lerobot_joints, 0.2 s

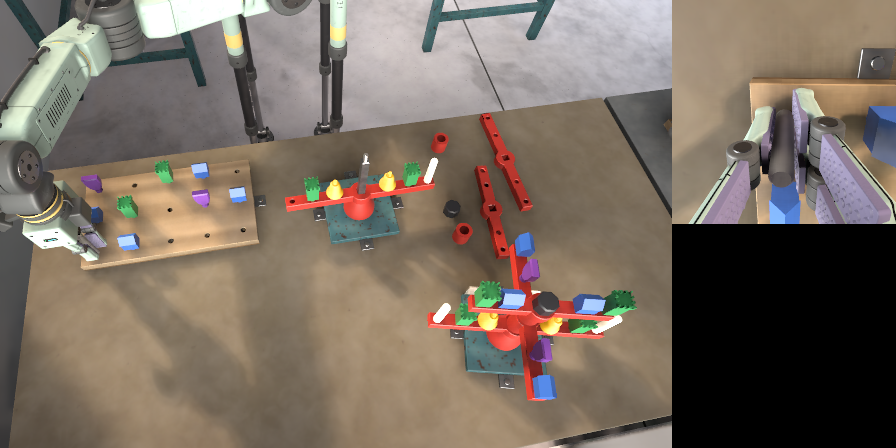R joints 66 98 -80 58 92 -102 -100, 750 -384 39, 0 0 -100, -100 -6 0, 11. Torso joints 584. Camera 1126 -23 776, -45 8 -89, 13 99 2
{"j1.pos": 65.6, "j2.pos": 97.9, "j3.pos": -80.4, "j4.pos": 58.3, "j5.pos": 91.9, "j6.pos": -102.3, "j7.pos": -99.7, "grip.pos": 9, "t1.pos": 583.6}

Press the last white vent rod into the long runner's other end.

{"j1.pos": 65.2, "j2.pos": 100.7, "j3.pos": -80.4, "j4.pos": 57.4, "j5.pos": 94.1, "j6.pos": -103.6, "j7.pos": -99.6, "grip.pos": 0, "t1.pos": 584.5}
